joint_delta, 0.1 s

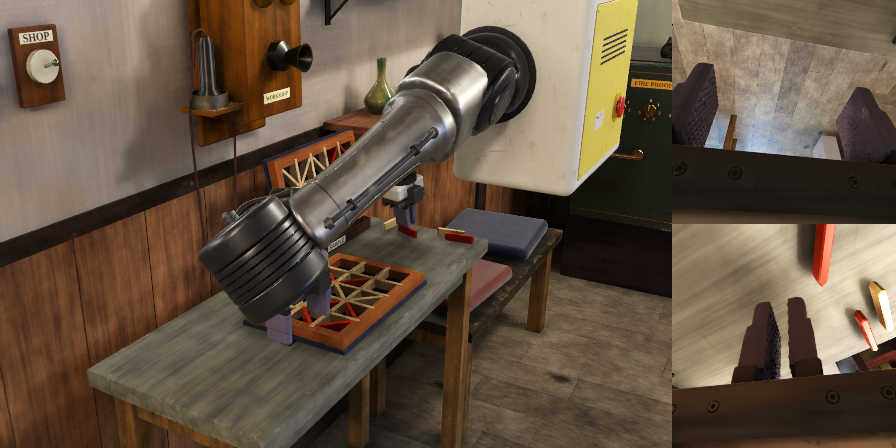R joints 39 59 -69 104 54 -82 60, 414 -373 62, -4 -17 -98, -25 -95 18, 11. L joints 20 72 -58 140 51 -82 65, 260 299 139, 0 -1 -100, 1 -100 1, 94. Torso joints 347. Camera -315 1119 668, 49 -80 -35, -85 -53 -1

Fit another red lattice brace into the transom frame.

R495510515447516512504500 L500501500500500500500500
